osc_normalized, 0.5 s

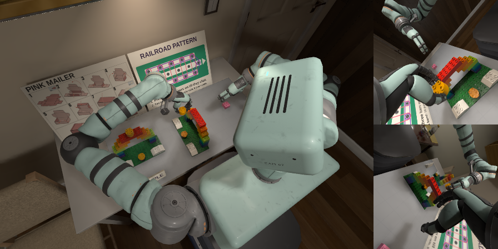R 365 -194 200, 29 0 -96, 1 100 1, 54, tips 13 6 105, 18 72 105, 3 73 106. L 407 12 188, 0 1 -100, 8 100 1, 25, tips 12 -19 104, 18 -57 105, 3 -56 105. Base. Camera 35 232 798, 42 -28 -86, -50 -86 4

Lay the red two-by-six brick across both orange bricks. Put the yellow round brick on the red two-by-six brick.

[0.007, -0.437, -0.073, 0.001, 0.000, -0.012, -0.33, 0.000, 0.000, 0.000, 0.000, 0.000, 0.000, 0.000, 0.000, 0.000, -0.233, -0.324, -0.063, -0.008, -0.002, 0.066, 0.75, 0.000, 0.006, 0.006, 0.000, 0.000, 0.000, 0.000, 0.000, 0.000, 0.000, 0.000, 0.000]
